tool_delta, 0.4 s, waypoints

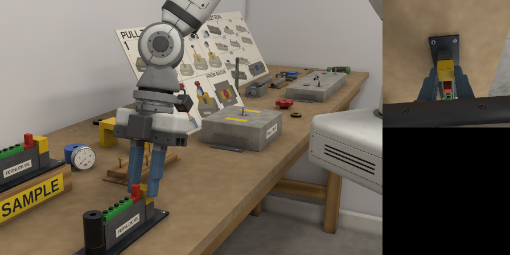R -75 305 707, -13 96 -26, 89 -1 -46, 24. Camera 362, 0 28 96, 100 0 0

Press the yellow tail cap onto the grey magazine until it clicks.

R503500511500500500476
